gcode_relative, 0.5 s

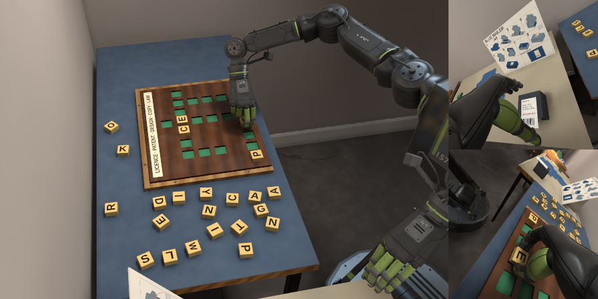R 282 -590 43, 0 0 -100, 35 94 0, 29, tips 15 26 124, 23 70 125, 6 70 125, -10 43 56, -22 42 50. L 401 79 222, 1 0 -100, -100 0 -1, 96, tips 15 12 123, 21 -106 124, 4 -106 125, -13 -107 122, -28 -104 102. Base. Camera 934 306 1016, -38 -59 -71, -85 53 0

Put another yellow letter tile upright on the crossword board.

T1 G91 G1 X0.4 Y0.2 Z-8.7 A0.0 B0.0 C0.0 S14.5
